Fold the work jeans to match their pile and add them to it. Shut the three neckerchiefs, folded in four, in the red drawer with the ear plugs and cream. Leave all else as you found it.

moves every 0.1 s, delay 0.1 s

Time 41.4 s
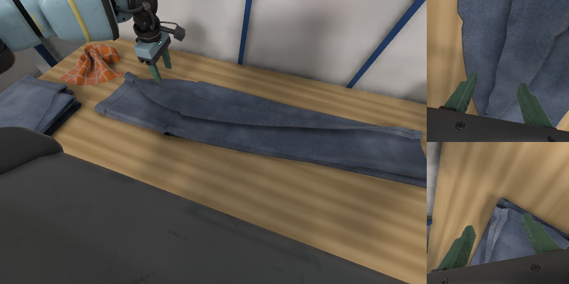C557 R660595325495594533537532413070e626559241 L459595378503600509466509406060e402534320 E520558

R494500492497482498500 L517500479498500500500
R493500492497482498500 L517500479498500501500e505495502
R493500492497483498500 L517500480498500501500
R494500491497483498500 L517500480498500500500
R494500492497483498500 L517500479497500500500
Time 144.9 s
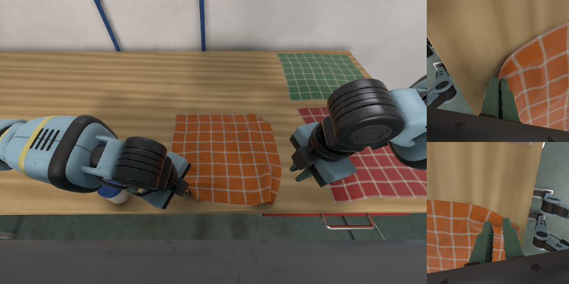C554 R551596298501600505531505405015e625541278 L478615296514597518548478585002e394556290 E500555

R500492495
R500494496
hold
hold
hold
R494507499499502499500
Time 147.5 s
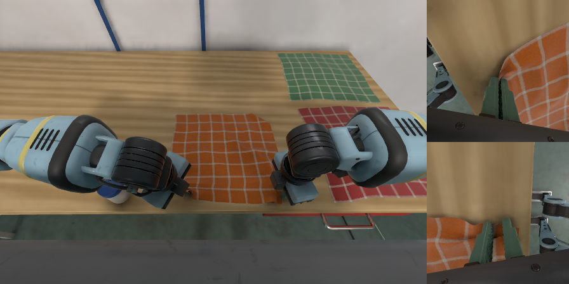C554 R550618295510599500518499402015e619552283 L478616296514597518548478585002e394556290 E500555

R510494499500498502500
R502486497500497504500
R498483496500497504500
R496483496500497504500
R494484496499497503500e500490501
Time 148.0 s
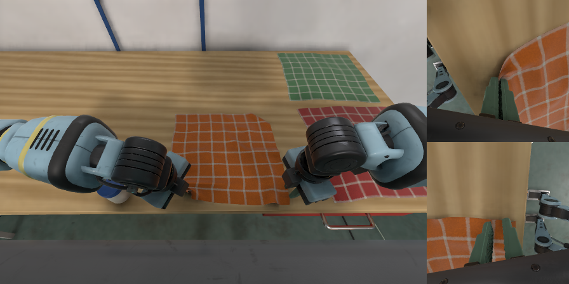C554 R551611293504600501523500403015e624549278 L478615296514597518548478585002e394556290 E500555

R493485496499498502500
R493486497500498502500
R494488497
R495491497500499501500
R496494498
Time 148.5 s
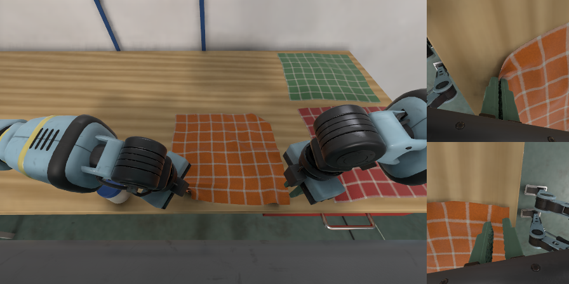C554 R548604291500600500526500404015e623545280 L478615296514597518548478585002e394556290 E500555

hold
hold
hold
R500505500500499500533
R499511499
R499515499
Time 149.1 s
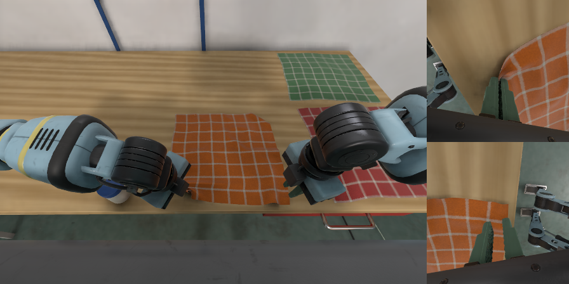C554 R547605291500600500527500404027e623546280 L478615296514597518548478585002e394556290 E500555

R499516499
R499517499
R499517499
R499515499500499500500
R499513499
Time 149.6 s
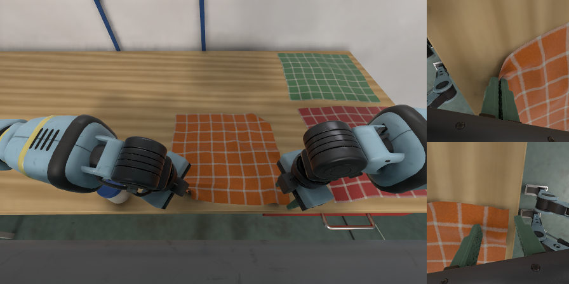C554 R547614291500600500527500404048e622551280 L478615296514597518548478585002e394556290 E500555

R499511499e499502501
R500508500
hold
R500501500
hold
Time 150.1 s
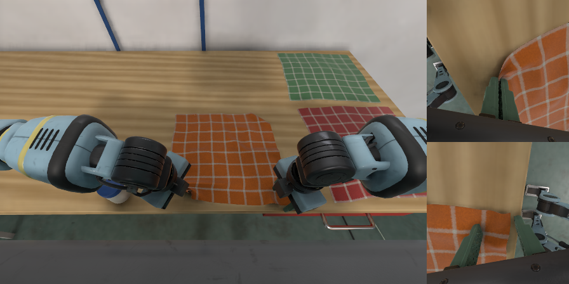C554 R547618290500600501528500404048e621552280 L478615296514597518548478585002e394556290 E500555

hold
R500500501499500500476
R499500503
R499500504
R499500503
hold
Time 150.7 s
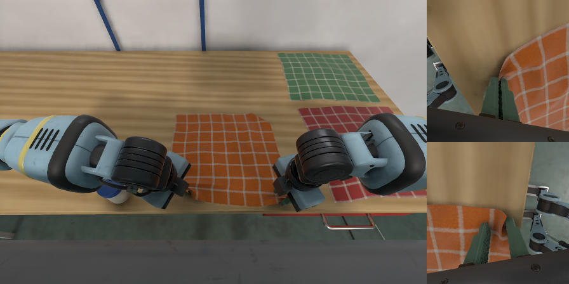C554 R546618292500600500528500404024e621552281 L478615296514597518548478585002e394556290 E500555

hold
hold
R499500502501500500490
R499500503501500500490
R499500503500500500491
R499500503499500501493
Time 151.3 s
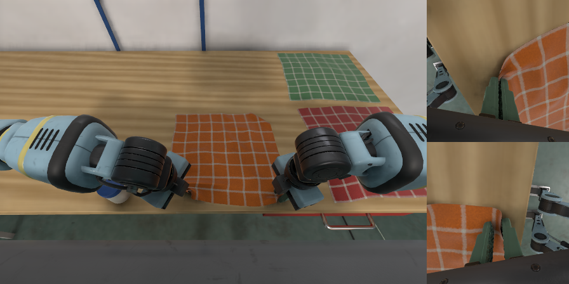C554 R546618293500600500528500404010e620552281 L478615296514597518548478585002e394556290 E500555

R499500502500500501495
R500500500500500500500
hold
hold
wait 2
R500492505 L499494504498499500500
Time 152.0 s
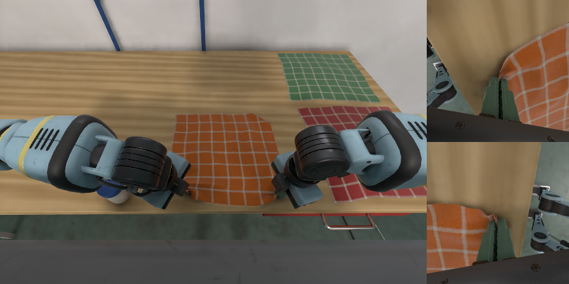C554 R546618293500600500528500404002e620552281 L478615296514597518548478585002e394556290 E500555

R500483509500501500500 L498488508497497500500
R500475514500502500500 L497482513496496499500
R500471518500502500500 L497478515495495499500
R499469521500503500500 L497476518494494499500
R499470522500503499500 L497477520494493500500e501484503
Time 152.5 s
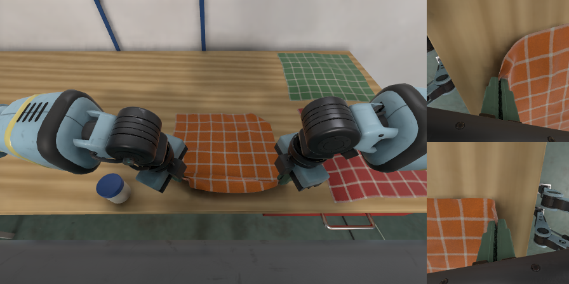C554 R545604301500600500524500403002e620545283 L476605303514598511540485590002e392551291 E500555

R500472524500503499500e494483507 L497477523494492500500e501484503
R500474527500504500500e494484506 L498477524494491499500e502487503
R500475529500505500500e494487506 L498477526495490499500
R500477530500505500500e492490507 L498477528496489500500
R500480531500505500500e490490508 L498480529496489500500
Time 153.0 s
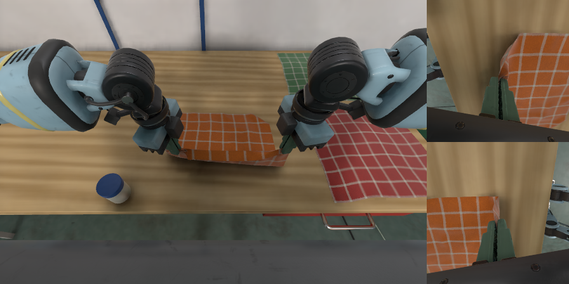C554 R545590316500600500517500401002e616538286 L475593316514599503523494597002e394543292 E500555

R500484532500506499500 L499483531496488500500
R501490535500506499500 L498490533496487500500
R501500535499505500500 L499499533496487500500
R500511533498505500500 L499509532496487501500
R500519531498504500500 L499516531496488501500
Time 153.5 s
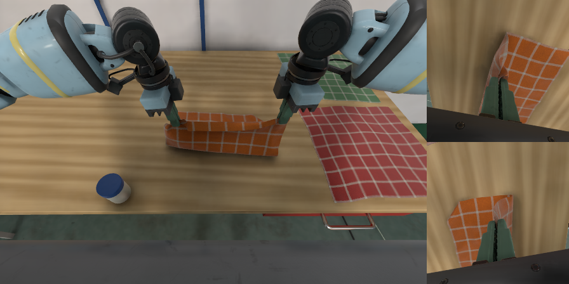C554 R545587335500600498506498400002e608537292 L474589334514599498500502600002e401542296 E500555

R500524529499504500500 L499521529497488501500
R500526529499504500500 L500523527497488501500
R500527528498503500500e481509510 L500524526498489501500
R500527527 L499524526498490502500
R500527526499500499500 L499525524498490502500
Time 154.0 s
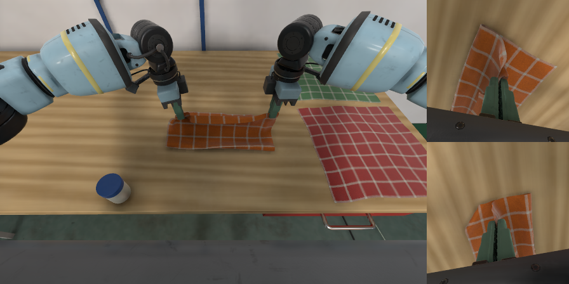C554 R546600350500600494501494400002e598542297 L474601349513599494478509597002e411547300 E500555

R500528525499500499500 L500525522499490502500
R500526521499500500500 L499524519499491502500
R500522517 L499521516499493502500
R500516512500500500500 L499516511500495502500
R500511508 L500511507500496501500
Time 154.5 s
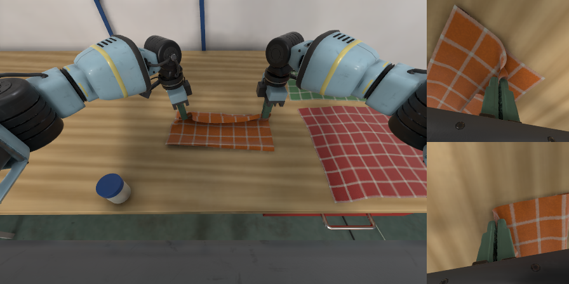C554 R546613361500600491501491400002e587549301 L473613358511599493464510593002e421552302 E500555

R501506504 L500505504
hold
L500500500500500501500
R500500500
hold
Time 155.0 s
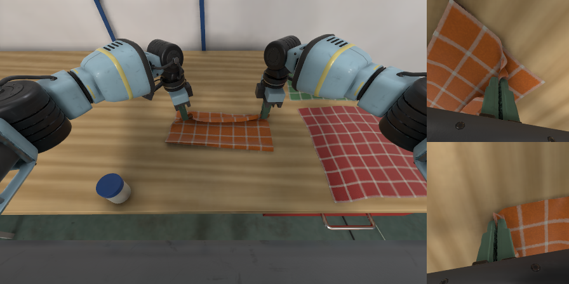C554 R546614362500600492501492400002e586550301 L474614359510599493463510592002e422552302 E500555

R500500501500500500540 L499500501500500500540
R500500504501500500540 L497499506501500500540
R500499507502500500538 L495499512502500500540
R499498508502499500500 L494498514503501500529
R499496506503497500500 L494496513503502501500
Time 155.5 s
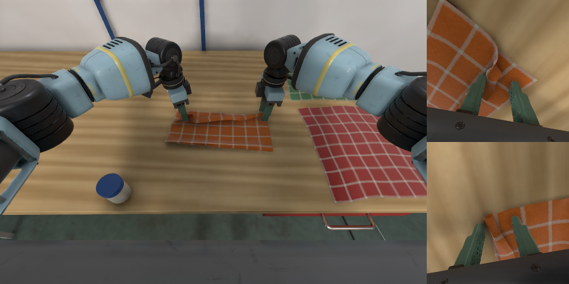C554 R546614364500600494501494400050e584550302 L472614364510599496463508593050e424552302 E500555

R500491503503495500500 L495491510503504502500
R502487501503494500500 L497487505503505502500
R502485500502494500500 L497485503502505502500
R502485500502495500500e507489498 L497485502501504502500
R501485500502496500500 L499485501501504501500
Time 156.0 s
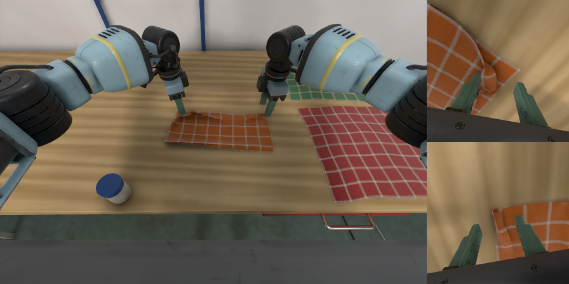C554 R546607365500600499511499401050e587546301 L469607367506600499470503595050e425548303 E500555

R502486499501496500500 L499486500501504501500
R501490497500493501500 L496490499501505501500
R500494496501490501500 L494493497501506501500
R500497494501487500500 L492494495500509501500
R500496493500484500500 L491492494500511501500
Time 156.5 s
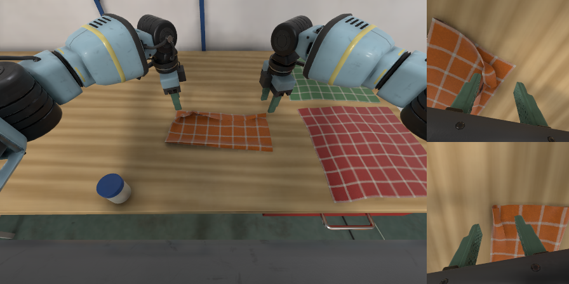C554 R547603363500600501527501404050e591544300 L467602366505600500482501598050e421545303 E500555

R500495492500482500500 L490491494500512500500
R500495491500481500500 L490492493500512500500
R501495492500482501500 L490492493500511501500
R500495492500482501500e508495497 L490491494500512501500
R500496491500482500500 L490492494500512501500
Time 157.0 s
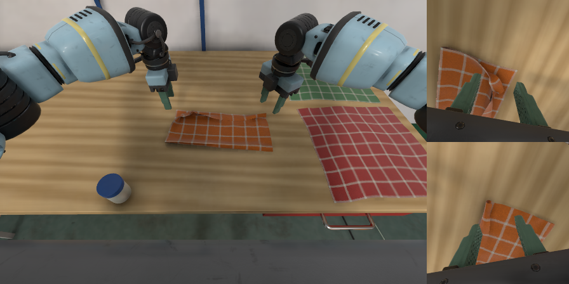C554 R547600359499600501558501419050e595542299 L462597362503600499504501600050e414543301 E500555

R500495491500482500500 L490492494500512500500
R500495492500481500500 L490492493501512500500
R501495492500481500500 L490492493501511501500
R501496492500482501500 L490492494500511501500
R500495492500483501500 L490491494500512501500
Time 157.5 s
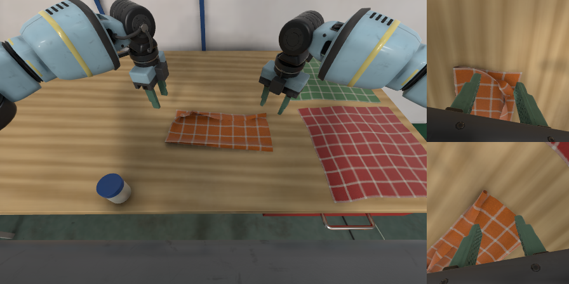C554 R547597354498600501583502444050e599541297 L456593358502600500526500596050e407540299 E500555

R500496492500482500500 L490492494500512501500
R500495492501482500500 L489492494500512500500
R500495491501482501500e507495497 L490492493500512500500
R500495492500482501500 L490491493500512501500
R500496493500484500500 L492493494500510501500
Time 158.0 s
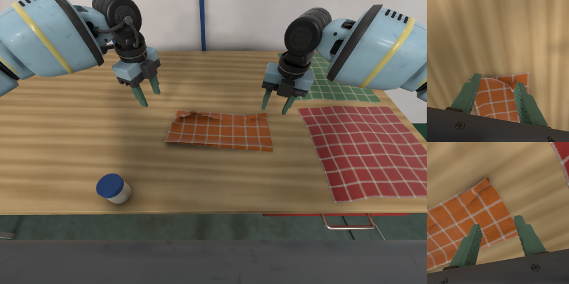C554 R547594350497600500597503476050e603540295 L451588355501600500548500588050e401538296 E500555

R500497494500487500500 L493494496500508500500
R500498496500491500500 L495496497500506500500
R500498497500494500500 L496497498500504500500
R500499498500497500500
hold
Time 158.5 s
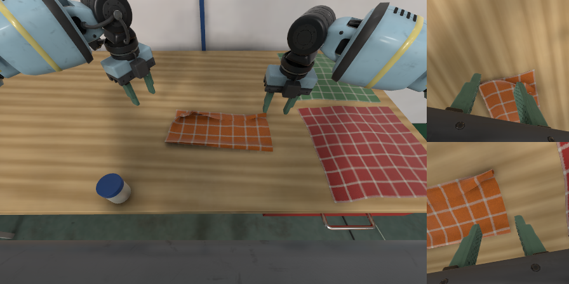C554 R547593347497600500600503492050e604539295 L448586353500600500557500582050e398537295 E500555

hold
R496502501500500500525 L508505500500502501485e505498502
R490504501 L517510499500504500500
R486507501500499499500 L523513500500505500500
R484508501 L526516500500506500500
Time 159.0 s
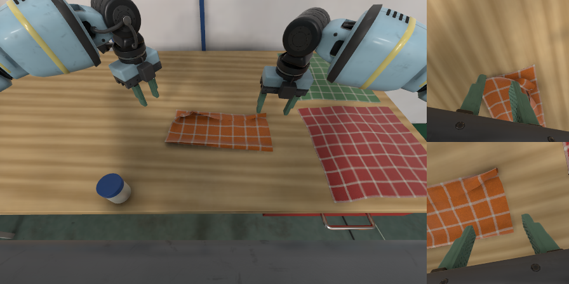C554 R543595348497600500600503493075e601540296 L454590353500600500561500579035e403538297 E500555

R483509501500499499500 L528517500500507500500
R482510501500499499500 L528518500500508500500
R482511502500499499500 L527519500500508500500
R482512502500499499500 L525520499500508500500
R483515503500499499500e485504505 L524521500501509500500
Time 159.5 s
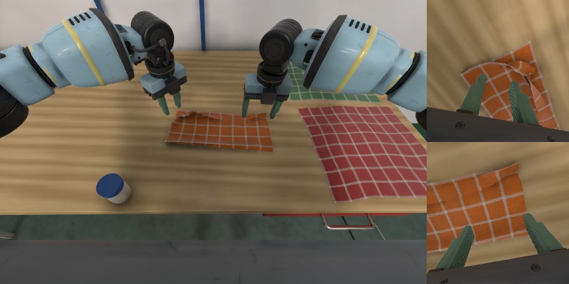C554 R533601349499600500600501494075e593543300 L469600353500600499572501570035e414543301 E500555

R483518503e483505506 L522524500501509500500
R483521504 L519526502500507500500
R484524504 L517526503500505499500
R488523504 L512521503500504500500
R492519503 L508516503501503500500
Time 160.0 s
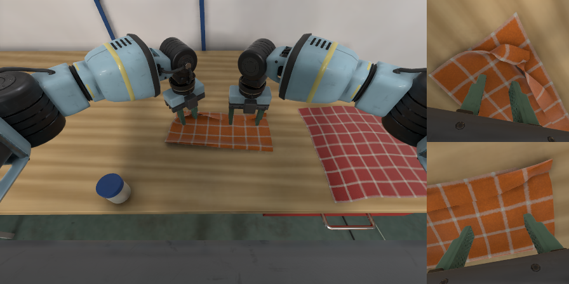C554 R525612351500600500600500495075e583548302 L479613354500600499580501560035e423550303 E500555

R495514502 L504512503501502500500
R497510502 L501508502500502500500
R498505501 L500504501
hold
hold
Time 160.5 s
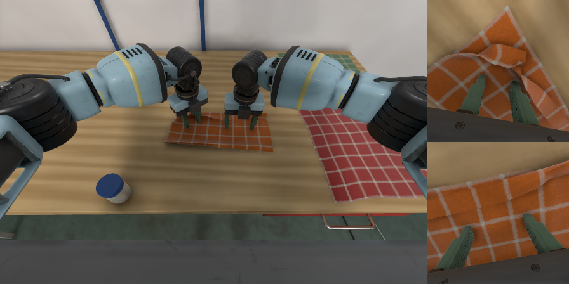C554 R523617351500600500600500495075e581551302 L480617355500600500582500558035e425552303 E500555

hold
hold
R501500508 L496500507501500500500
R501500515 L491500514
R500501517501499500500 L490500517502500500500
R500501518 L490500517
